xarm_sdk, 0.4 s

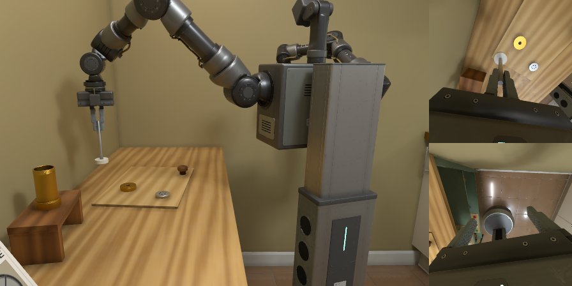R 606 -181 1082, 0 0 -100, 0 -100 0, 110. L 214 724 1087, 0 0 -100, -3 -100 0, 11. Base. Camera -897 639 1283, 93 -28 -23, -28 -96 0
right.set_servo_cartesian([606.2, -180.5, 1081.6, -180.0, 0.0, 0.0])
right.set_gripper_position(850)
left.set_servo_cartesian([214.1, 724.1, 1087.4, 179.8, -0.1, -1.6])
left.set_gripper_position(85)
base.move(0.0, 0.0, 0.0)

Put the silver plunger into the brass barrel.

right.set_servo_cartesian([606.6, -180.6, 1081.5, -180.0, 0.0, 0.0])
left.set_servo_cartesian([133.9, 763.8, 1129.9, 180.0, 0.0, 8.4])
left.set_gripper_position(3)
